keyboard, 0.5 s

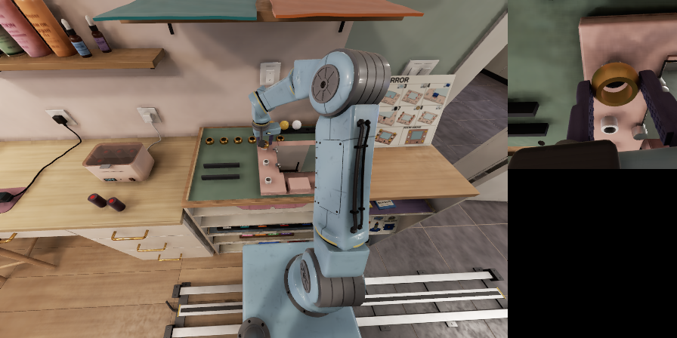R 26 506 540, -1 100 0, 98 1 22, 40. Base. Camera 576, 0 79 62, 100 0 0

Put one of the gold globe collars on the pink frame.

> f13 x9
